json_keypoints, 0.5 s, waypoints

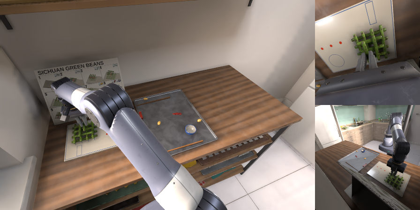R 586 338 81, 0 -1 -100, -3 100 -1, 10. Base. Camera 20 130 674, 68 -22 -70, -30 -95 0
{"arm": {"points": [585.7, 339.4, 201.3, 585.9, 323.1, 81.5, 585.1, 353.1, 81.2]}, "base": [0.0, 0.0, 0.000]}

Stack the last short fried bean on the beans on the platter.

{"arm": {"points": [583.9, 340.6, 175.6, 584.0, 325.0, 55.9, 583.3, 352.9, 55.5]}, "base": [0.1, 0.1, 0.000]}
